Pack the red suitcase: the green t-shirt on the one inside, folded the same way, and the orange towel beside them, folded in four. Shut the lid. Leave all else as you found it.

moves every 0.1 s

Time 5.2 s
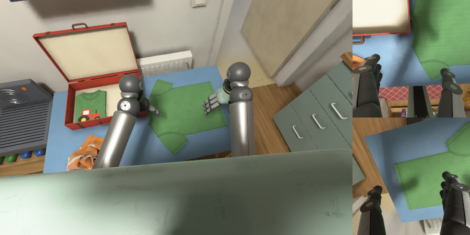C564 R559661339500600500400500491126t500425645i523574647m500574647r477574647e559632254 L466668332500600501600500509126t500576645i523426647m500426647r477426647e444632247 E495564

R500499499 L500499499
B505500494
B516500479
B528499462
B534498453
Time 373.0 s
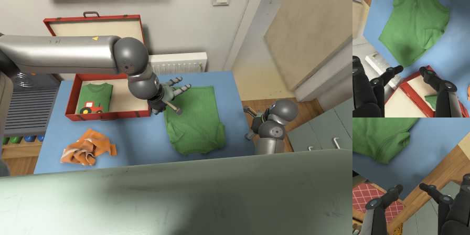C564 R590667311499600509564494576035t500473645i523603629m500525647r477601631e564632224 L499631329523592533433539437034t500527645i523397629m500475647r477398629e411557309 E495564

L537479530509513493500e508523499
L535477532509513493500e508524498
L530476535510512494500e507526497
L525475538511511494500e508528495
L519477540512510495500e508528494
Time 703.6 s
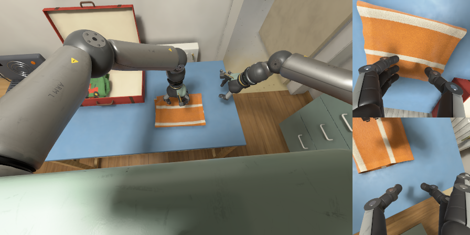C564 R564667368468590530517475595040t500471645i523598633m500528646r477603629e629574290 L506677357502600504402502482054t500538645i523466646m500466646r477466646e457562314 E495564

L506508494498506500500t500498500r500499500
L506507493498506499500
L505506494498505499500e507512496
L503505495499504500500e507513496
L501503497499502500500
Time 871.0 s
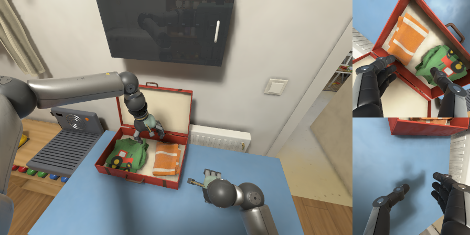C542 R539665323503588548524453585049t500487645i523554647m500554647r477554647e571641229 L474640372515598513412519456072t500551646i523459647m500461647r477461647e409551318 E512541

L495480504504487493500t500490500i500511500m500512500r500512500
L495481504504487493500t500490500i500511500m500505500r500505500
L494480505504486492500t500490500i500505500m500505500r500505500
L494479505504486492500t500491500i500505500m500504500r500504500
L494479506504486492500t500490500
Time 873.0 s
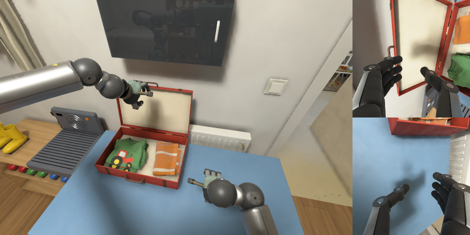C542 R539665323503588548523453585049t500487645i523554647m500554647r477554647e570641229 L465599398519563576484578440040t500530645i523472647m500472646r477472646e388549302 E512541

L500487510506494497500
L499489509505495498500
L500494505504497499500
hold
L501499498500500500500
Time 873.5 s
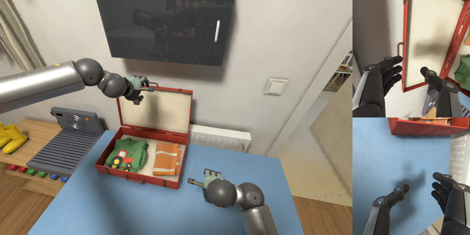C542 R539665323503588548524453585049t500487645i523554647m500554647r477554647e570641229 L464596401516557581489582444040t500530645i523472647m500472646r477472646e389549303 E512541

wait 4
L501499499
L502499499
hold
hold
hold
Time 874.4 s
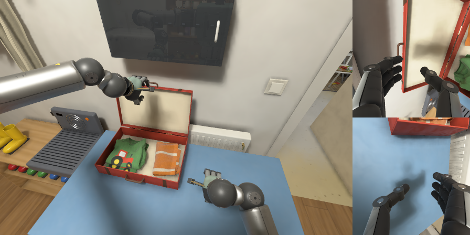C542 R539665323503588548524453585049t500487645i523554647m500554647r477554647e570641229 L465596401516557580489582444040t500530645i523472647m500472646r477472646e389549303 E512541

L502497503t500497500i500504500m500503500r500503500
L504496508499500500500t500495500i500505500m500504500r500505500
L505496512498500500500i500505500m500504500
L505495514498500501500t500496500i500504500m500504500r500504500
L506495515498500501500t500499500i500501500m500501500r500501500
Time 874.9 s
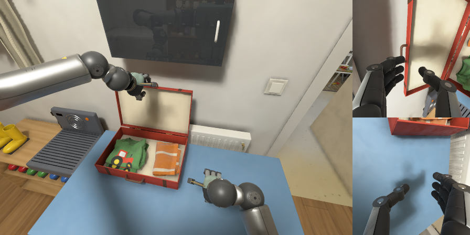C542 R539665323503588548524453585049t500487645i523554647m500554647r477554647e570641229 L466594407515560579489580441030t500525645i523478647m500477646r477477646e393548307 E512541

L506496516498500501500t500495499i500503499m500502500r500502500
L506497518497500501500t500498500i500501500m500502500
L506497519t500497500i500502500m500501500
L506498518498500500500t500500501i500500501e518495512
L506499517498500500500t500499500i500501500
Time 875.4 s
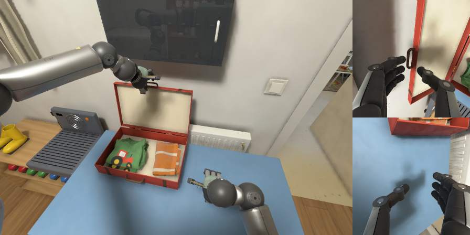C542 R539665323503588548524453585049t500487645i523554647m500554647r477554647e570641229 L469594418515564576488577438026t500522645i523479647m500478646r477479646e401546313 E512541

L505499516499500500500t500501500i500499500m500501500
L505501514499500501500
L504501512499500501500
L504501509499500500500
L502500505
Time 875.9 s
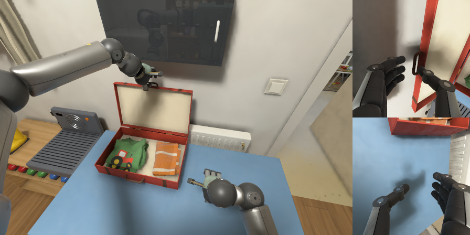C542 R539665323503588548524453585049t500487645i523554647m500554647r477554647e570641229 L471595425515566574487576436026t500523645i523479647m500479646r477479646e408546317 E512541

hold
hold
hold
L502500499
L503503500
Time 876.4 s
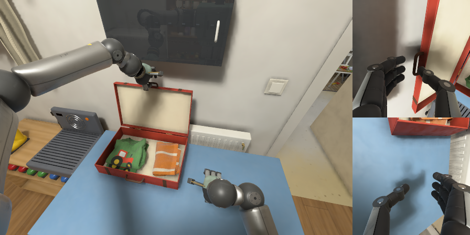C542 R539665323503588548524453585049t500487645i523554647m500554647r477554647e570641229 L471595426515565574488576436026t500523645i523479647m500479646r477479646e409546317 E512541

L503504501
L503505501
L503505502
L502504502
L501504502
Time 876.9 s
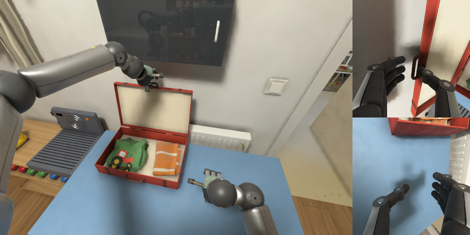C542 R539665323503588548524453585049t500487645i523554647m500554647r477554647e570641229 L472598427515565574488576436024t500521644i523479647m500479646r477479646e410547318 E512541

L501505503t500502501
hold
Lt500504502
Lt500505503
Lt500506503
Lt500504502i500502500r500501501
L500503499t500503501i500505500m500504501r500504501
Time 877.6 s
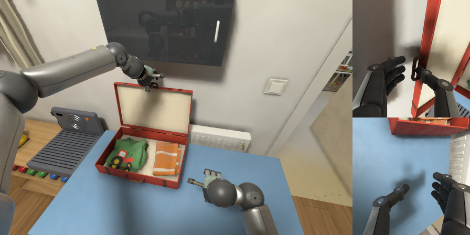C541 R539665323503588548524453585049t500487645i523554647m500554647r477554647e570641229 L472598428515565574488576436022t500519644i523479647m500479646r477479647e411548319 E512541

Li500505500r500505500
L500503499t500503501i500505500m500505500r500506500
L500503499i500506500m500506500r500506500
Li500505500m500506500r500506500
Li500506500m500505500r500506500
